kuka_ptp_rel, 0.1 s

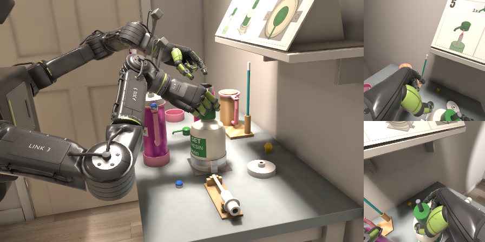R joints 75 23 -58 106 25 -100 123, 595 -65 187, 57 47 -68, 63 -77 0, 35, tips 15 12 124, 15 81 126, 6 43 74, -10 41 66, -21 39 60. L joints 109 30 -88 100 55 -75 130, 600 42 259, 47 -57 -68, -78 -63 -1, 34, tips 14 -13 124, 15 -81 126, 7 -44 74, -10 -40 66, -22 -39 59. Torso joints 240. Base. Camera 377 -855 446, 17 92 -34, 98 -20 -5

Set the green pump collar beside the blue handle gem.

R: GRIP(30.9)
R: SET_thumb({thumb_x 0.0, thumb_y 5.3, thumb_z 0.0})
R: SET_index({index_x 0.1, index_y -6.2, index_z 0.0})
L: GRIP(33.9)
